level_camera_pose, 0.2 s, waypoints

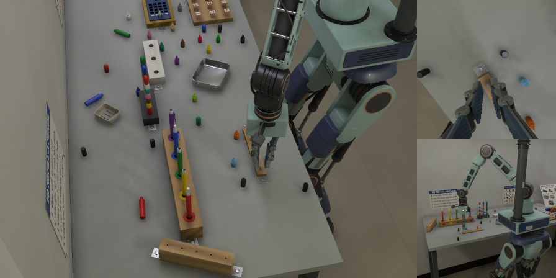R 140 1080 861, 0 100 0, -100 0 6, 16. Base. Camera 1921, 0 76 65, 100 0 0
R535770465500600500400500506016 B500500500

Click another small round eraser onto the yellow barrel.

R535773465
